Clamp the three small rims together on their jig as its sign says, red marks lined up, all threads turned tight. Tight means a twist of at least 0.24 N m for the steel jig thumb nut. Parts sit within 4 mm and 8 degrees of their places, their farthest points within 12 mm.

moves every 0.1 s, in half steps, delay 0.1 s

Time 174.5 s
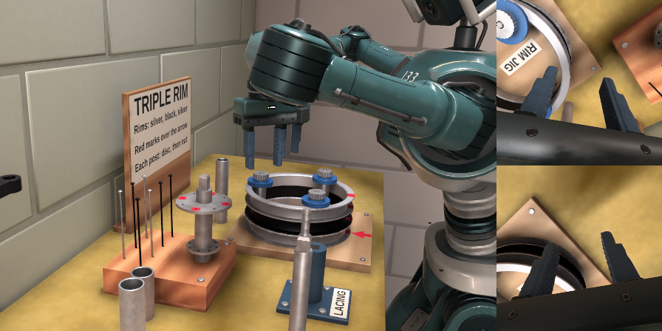C516 R530581549500600500565500576049e577513607 L511566477500600500409500459049e513512401

done
